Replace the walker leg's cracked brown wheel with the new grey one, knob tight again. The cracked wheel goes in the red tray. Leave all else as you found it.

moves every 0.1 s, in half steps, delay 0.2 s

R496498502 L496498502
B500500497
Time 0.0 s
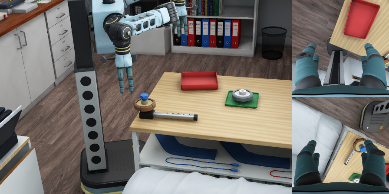C527 R468684649500600500489500599112t519434631i519566631m481566631r481434631e515631710 L536678791500600500511500401112t519566631i519434631m481434631r481566631e509634862

B500499491
B500497482
R498500501 L498500501 B500496472
B500495462
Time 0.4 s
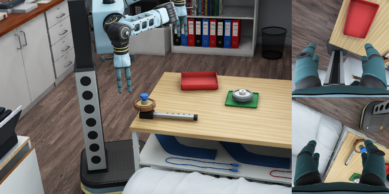C527 R466683649500600500491500600112t519434631i519566631m481566631r481434631e514631709 L535678789500600500509500400112t519566631i519434631m481434631r481566631e510634861

B499494454
B499492446
B499491439
B499491433
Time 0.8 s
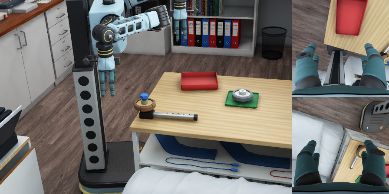C527 R449684643500600500503500600112t519434631i519566631m481566631r481434631e504631698 L534678775500600500498500400112t519566631i519434631m481434631r481566631e516634851

B499490428
B499490423
B499489419
B498489417
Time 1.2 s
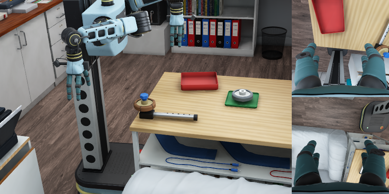C527 R418684639500600500523500597112t519434631i519566631m481566631r481434631e484631683 L528678751500600500477500403112t519566631i519434631m481434631r481566631e525634830

B498488416
B499488417
B499489418
B499489420
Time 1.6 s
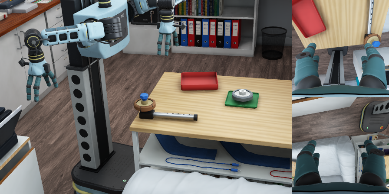C527 R380684643500600500546500589112t519434631i519566631m481566631r481434631e456631669 L514678724500600500454500411112t519566631i519434631m481434631r481566631e531634802

B499490422
B499490427
B499491432
B499491439
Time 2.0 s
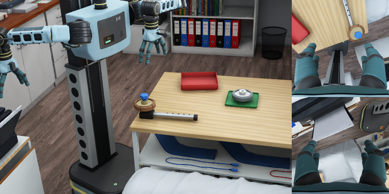C527 R346684655500600500565500576112t519434631i519566631m481566631r481434631e425631662 L496678702500600500435500424112t519566631i519434631m481434631r481566631e530634774

B499493446
B499494454
B500495462
B500496471
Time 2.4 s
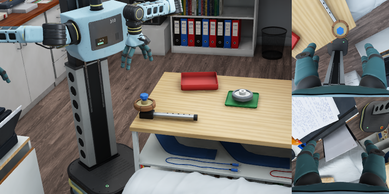C527 R321684670500600500578500562112t519434631i519566631m481566631r481434631e397631663 L477678688500600500422500438112t519566631i519434631m481434631r481566631e523634749

B500497480
B500498490
hold
hold
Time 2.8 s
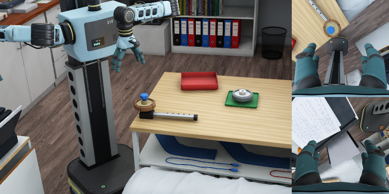C527 R313684676500600500582500557112t519434631i519566631m481566631r481434631e389631664 L470678684500600500418500443112t519566631i519434631m481434631r481566631e520634743

hold
hold
hold
R506498481497498504500t500507500i500493500m500493500r500507500 L516506501500494500500t500495500i500505500m500505500r500495500
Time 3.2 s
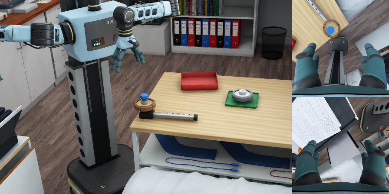C527 R314684676500600500582500557112t519434631i519566631m481566631r481434631e388631664 L470678685500600500418500443112t519566631i519434631m481434631r481566631e520634742

R516494458495496507500t500512500i500488500m500488500r500512500 L537516497500488500500
R531492425489492514500t500511500 L567530490500480500500t500495500i500505500m500505500r500495500
R543490401487490518500t500511499i500489499m500489499r500511499 L590542487500472500500t500496500i500504500m500505500r500495500
R552490388484490522500t500511500i500489500m500489500r500511500 L606548483500466500500t500492502i500511503m500511503r500488503
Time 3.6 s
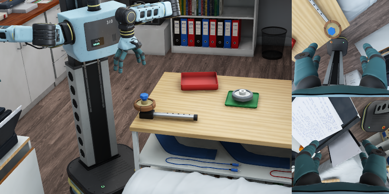C527 R315683669496600498581504559096t519445631i519556632m481556632r481444632e393632664 L475680684500600500422500438106t519561631i519439631m481439631r481561631e522636743

R556492381482488523500t500510500i500489500m500489500r500511500 L613552484500464500500t500498500i500502500m500502500r500498500
R558494385482488523500t500509501i500487501m500487501r500513501 L617554482499462498500t500492501i500513502m500512502r500488502
R560494386482488523500t500503500i500497500m500497500r500503500 L617554482499462498500t500503499i500496499m500496499r500504499
R563496386482488523500t500510499i500486499m500486499r500514499 L617554482499462498500t500495501i500508501m500508501r500492501
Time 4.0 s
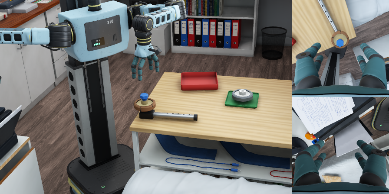C527 R324682648483598488575520563072t519456631i519544632m481544632r481456632e408636666 L494689680499600501436500423094t519556632i519445633m481445633r481555632e529640748

R566496387481488524500t500499499i500501499m500501499r500499499 L617554482499462498500t500504499i500494498m500494498r500506498
R568498388481486524500t500498500 L617554482497462499500
R569500390479486524500i500506500m500506500r500494500 L615558483499464498500
R572500391479486524500 L604570484499466498500
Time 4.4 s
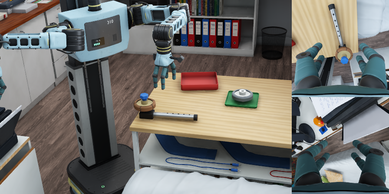C527 R335681628471593477566537565064t519459631i519539631m481539631r481461631e420642670 L514699676499600501456500410094t519556632i519445632m481445632r481555632e533646751

R573502393478486523500 L587586486499470498500
R575504392478486523500 L559600492497480499500
R576506393477486525500 L534604496
R578506394475484526500 L513590500
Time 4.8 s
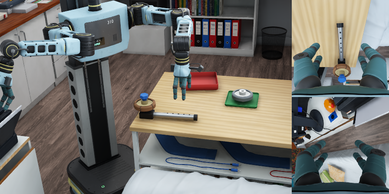C527 R346682611462586466556551565069t519457631i519543631m481543631r481457631e426648674 L530711674499600501472501404099t519558631i519442631m481442631r481558631e533650750

R580508398475484526500 L504566503499500498500
R581510400473484525500 L499536503
R585512402473482525500
R588512405470480529500
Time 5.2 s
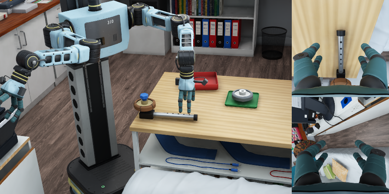C527 R359683592453574452542567562069t519457631i519543631m481543631r481457631e431656677 L533726673500600500474500403099t519558631i519442631m481442631r481558631e532658749

R590514408470480529500
R592516417467478528500
R592518425467476528500
R592518434466474526500
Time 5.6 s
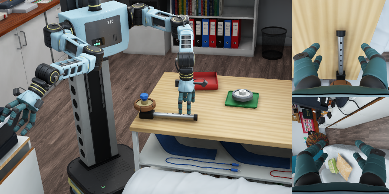C527 R376686573448554434520583551069t519457631i519543631m481543631r481457631e432668680 L532727673500600500474500404099t519558631i519442631m481442631r481558631e532659749

R591516444468474525500
R586514453468472525500
R583514460468470525500 L499500503
R579512466470468525500
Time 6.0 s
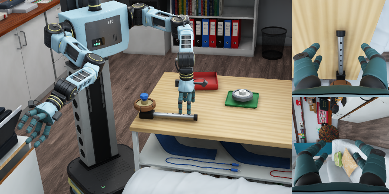C527 R390688563451535420503592538069t519457631i519543631m481543631r481457631e431676682 L532727673500600500474500404099t519558631i519442631m481442631r481558631e532659749

R577510469471468522500
R570508475473466521500
R566506479473466521500
R564502485473464523500
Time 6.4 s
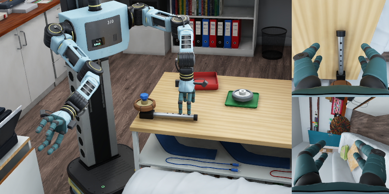C527 R406690555465512407483597518069t519457631i519543631m481543631r481457631e426688684 L533727673500600500474500404099t519558631i519442631m481442631r481558631e532659749

R562500488475462522500
R560500494478460523500
R559498497480460522500
R557500502482460523500
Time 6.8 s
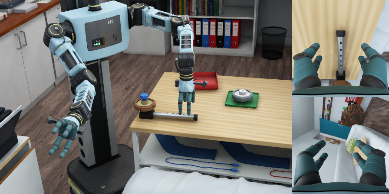C527 R418691553485494401469595499069t519457631i519543631m481543631r481457631e417696683 L532727673500600500474500404099t519558631i519442631m481442631r481558631e532659749

R557500506485460523500
R556502512488458524500
R555504514490458523500 L499498503
R555506519492458524500
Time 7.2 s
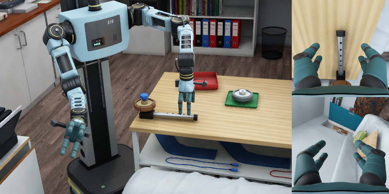C527 R427691552506486401460590484069t519457631i519543631m481543631r481457631e408700682 L532727673500600500474500404099t519558631i519442631m481442631r481558631e532659749

R554506522493458526500
R553504529497458529500
R551506534499458530500
R551506541499460530500
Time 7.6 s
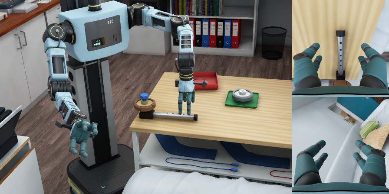C527 R438692555532484407454583470069t519457631i519543631m481543631r481457631e393702678 L532727673500600500474500403099t519558631i519442631m481442631r481558631e532659749

R551506546502460530500
R550506553505462531500
R548506558508462532500
R547506566508464532500
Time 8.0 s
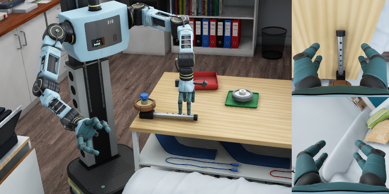C527 R448694561554492417449575459069t519457631i519543631m481543631r481457631e379696674 L532727673500600500474500403099t519558631i519442631m481442631r481558631e532659749

R545506569510466533500e451444478
R542506573513468534500e462454483
R540504574514470536500
R539502576515470537500
